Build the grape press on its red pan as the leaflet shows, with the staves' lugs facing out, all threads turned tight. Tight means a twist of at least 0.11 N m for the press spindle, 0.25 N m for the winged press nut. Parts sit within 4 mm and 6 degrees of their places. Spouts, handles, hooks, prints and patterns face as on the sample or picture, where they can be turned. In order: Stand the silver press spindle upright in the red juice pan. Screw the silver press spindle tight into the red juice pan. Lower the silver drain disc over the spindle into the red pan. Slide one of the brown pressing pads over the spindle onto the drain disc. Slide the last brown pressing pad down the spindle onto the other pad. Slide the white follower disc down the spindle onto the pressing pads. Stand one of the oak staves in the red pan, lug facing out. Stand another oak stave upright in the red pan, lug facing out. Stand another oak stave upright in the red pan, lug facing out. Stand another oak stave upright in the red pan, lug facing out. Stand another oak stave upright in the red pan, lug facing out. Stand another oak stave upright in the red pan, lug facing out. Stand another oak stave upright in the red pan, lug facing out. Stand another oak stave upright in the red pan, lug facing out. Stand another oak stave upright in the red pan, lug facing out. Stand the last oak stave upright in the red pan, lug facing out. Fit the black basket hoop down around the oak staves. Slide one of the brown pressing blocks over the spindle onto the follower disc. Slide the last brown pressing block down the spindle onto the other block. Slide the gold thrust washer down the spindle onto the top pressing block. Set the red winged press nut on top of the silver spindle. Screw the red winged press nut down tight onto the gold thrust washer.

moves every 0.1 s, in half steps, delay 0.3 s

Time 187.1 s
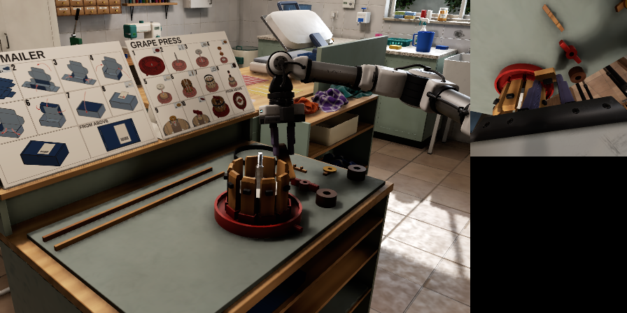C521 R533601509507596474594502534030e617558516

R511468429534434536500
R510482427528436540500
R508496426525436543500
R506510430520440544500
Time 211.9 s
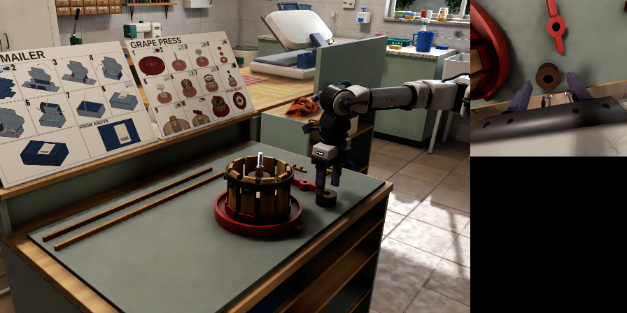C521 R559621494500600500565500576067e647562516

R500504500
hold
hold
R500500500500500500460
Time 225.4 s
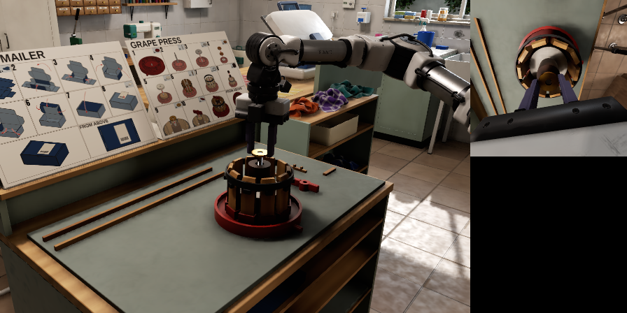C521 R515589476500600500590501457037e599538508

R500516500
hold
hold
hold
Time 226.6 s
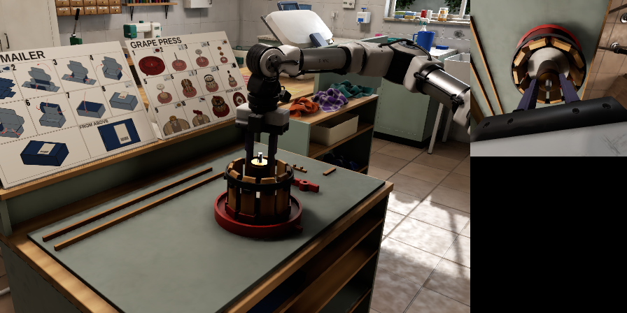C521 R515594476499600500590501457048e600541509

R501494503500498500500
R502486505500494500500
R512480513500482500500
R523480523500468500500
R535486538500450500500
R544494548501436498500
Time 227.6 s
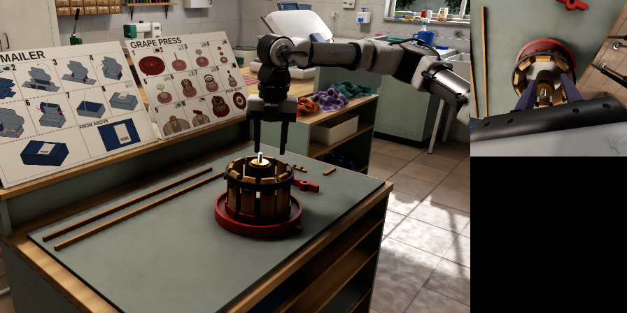C521 R522590484499600500600501491047e608541512

R553548558501422498500
R553560558501422498500e560552511
R550570556500424500500e557556508
R547574553500428500500e558552504
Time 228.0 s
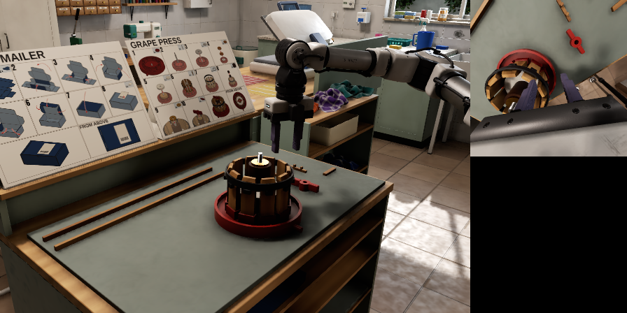C521 R533594496499600500589501545047e621548516

R541566545502438501500
R534552536503452499500
R520532522500468500500
R510520512500482500500
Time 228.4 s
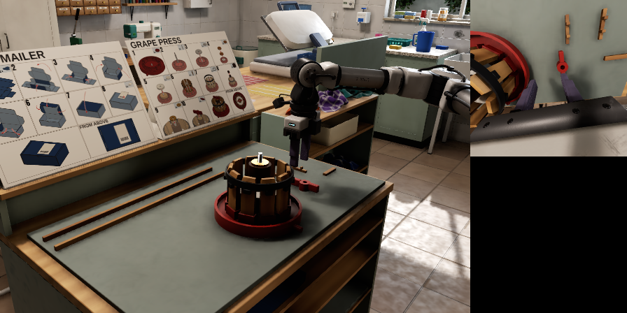C521 R543608508499600499552501585047e633559518

R504508506500492500500
hold
R500500500
hold
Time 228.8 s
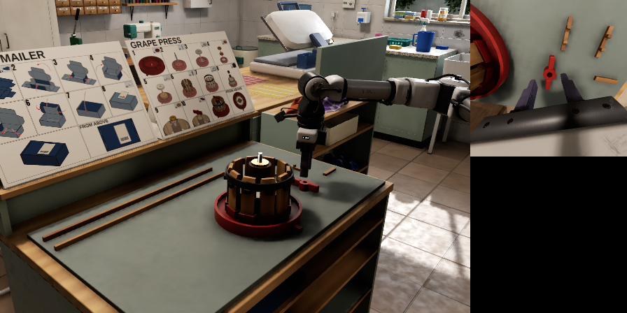C521 R548616514499600499528501596047e639563517

hold
R500508500
R500518500
R500530500500498500500
R500538500
R498536499500498500500
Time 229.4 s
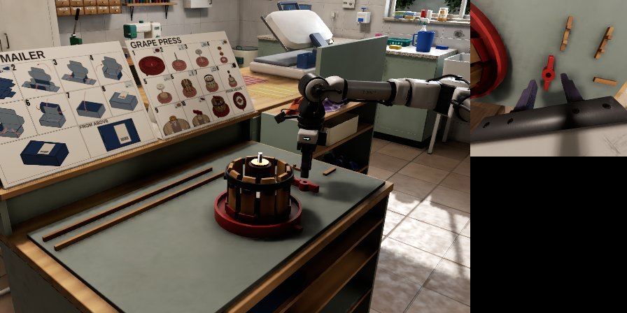C521 R548617514499600500527501596047e639564517

R500530500
R500520500
R500510500
hold
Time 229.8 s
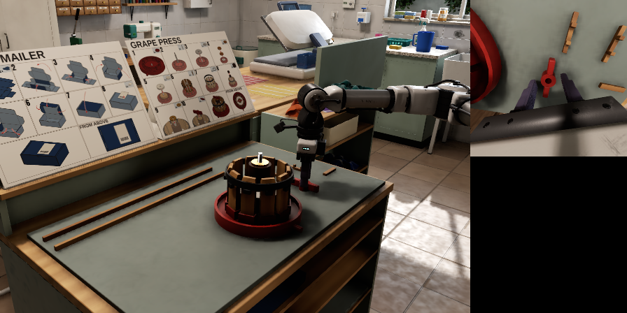C521 R548624514499600499526501596047e639567517

hold
R500502500500500500460
R500502500500500500460
R500502500500500500460
hold
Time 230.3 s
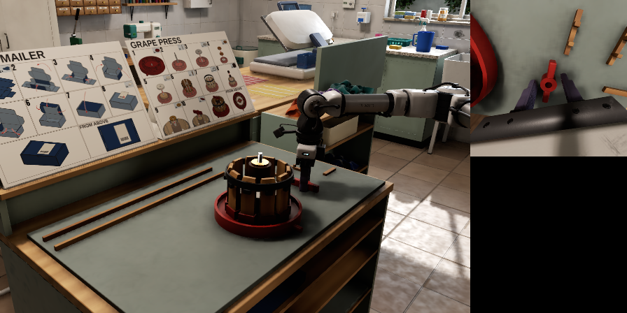C521 R548627514499600499526501597047e639568517

R500500500500500500463
hold
hold
hold
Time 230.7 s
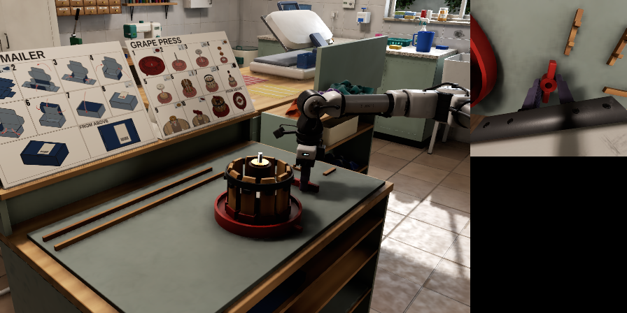C521 R548627514499600499526501597027e639569517

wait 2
R500494500
R497484497
R490464488500502500500
R480446478500504500500
R470424466500506500500
R461410456500508500500
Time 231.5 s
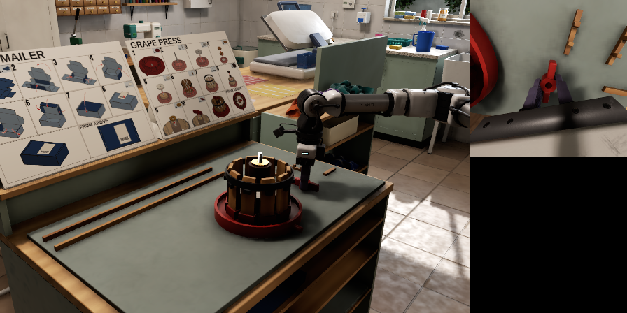C521 R548626514499600499526501597027e639568517

R451402448500510500500
R447404442500510500500
R442410436500510500500
R437418432500512500500
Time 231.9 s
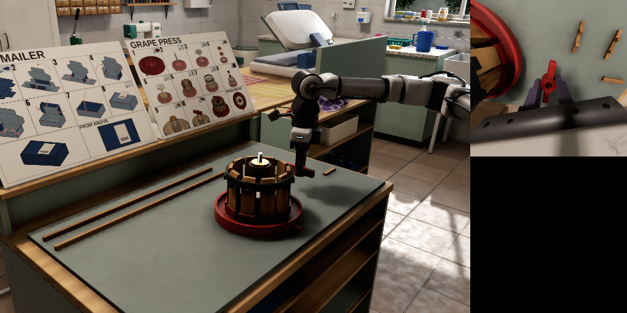C521 R542611507499600500530500595027e632560518

R433432427500514500500
R432450424500514500500
R438466431500512500500
R448480443499508502500
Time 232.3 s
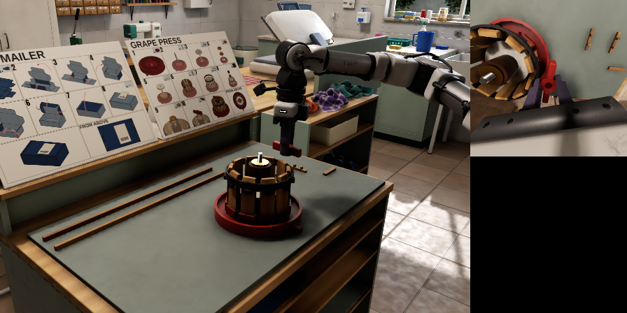C521 R530592494500600500538500593027e617549515

R464492464499506502500
R480498480
R493500491
R497500497
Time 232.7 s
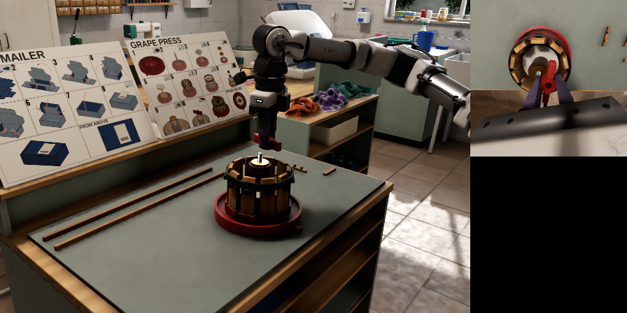C521 R517584479500600500546500589027e601543510

hold
hold
R500498500
hold
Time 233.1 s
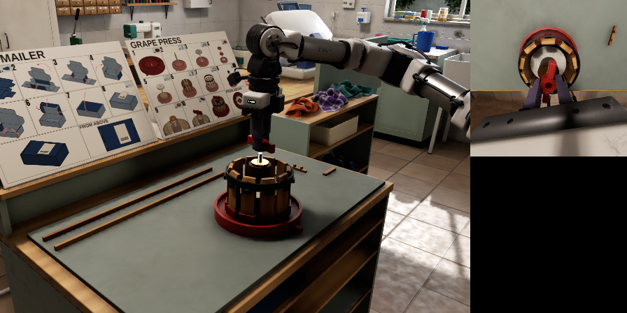C521 R514584477499600500547501588027e598543508

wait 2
R500502500
R502506501
R503510499
R501510498
R500512500
R500514500
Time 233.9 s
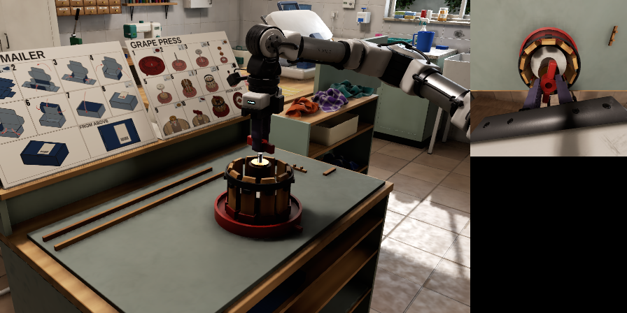C521 R514585477499600500547501588027e598543509

R500514500
R500512500
R500510500
R500506500
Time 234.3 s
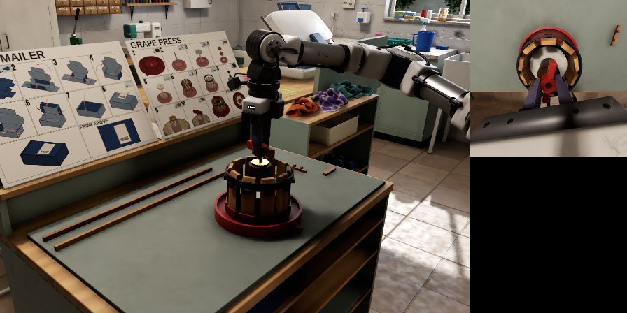C521 R514587476499600500547501588027e598544509

hold
hold
R502500501500546500500
R502498501500592500500
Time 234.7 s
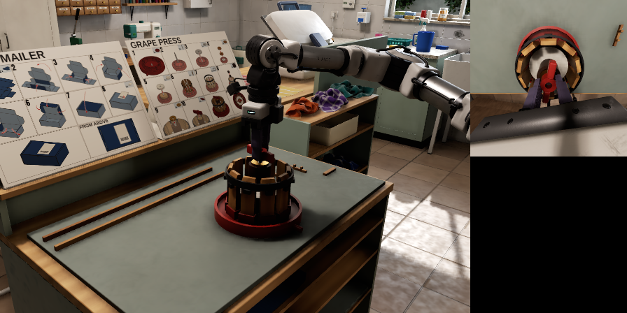C521 R514590476499600500547501588027e598545509

R500498500500612500500
R500498500498614499500
R500498500498614499500
R501498498500606500540
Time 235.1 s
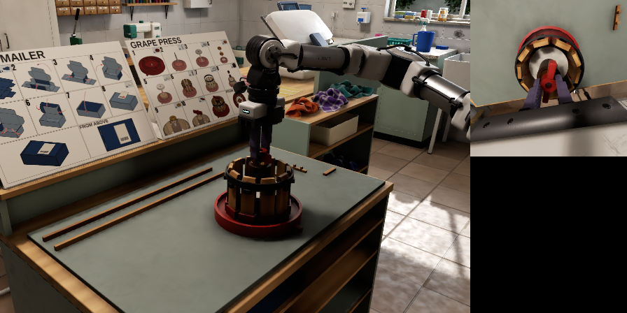C521 R514590476499600500572501569027e599544509

R501498498500568500540
R500498500498526499540
R500498500497504501540
R500498500499500502540
